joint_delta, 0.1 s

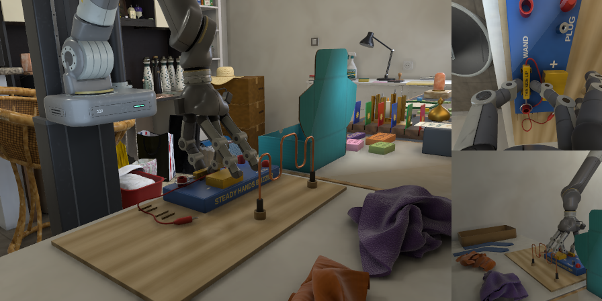R joints -10 27 -11 115 -1 39 -21, 562 8 864, 7 0 -100, 100 6 7, 13, tips 0 -19 175, 30 115 165, 0 17 178, -30 115 165. Torso joints 715. Base. Camera 1173 -512 1098, -70 67 -25, 69 72 -3

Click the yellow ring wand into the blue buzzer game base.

R499497499499497505500507t500497500i500509492m500503500r500510492 B500500500
